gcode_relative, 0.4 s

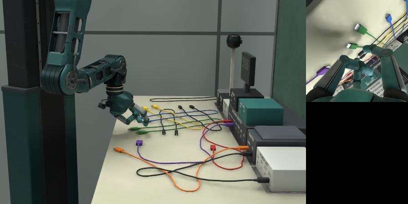R 127 233 39, 32 56 -77, 38 66 64, 38, tips 0 29 106, 23 13 152, -23 13 152. Base. Camera 953 -1044 480, -50 83 -23, 86 52 1

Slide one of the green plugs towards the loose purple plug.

G91 G1 X0.0 Y1.1 Z-24.8 A-0.1 B-0.2 C-2.8 S37.9
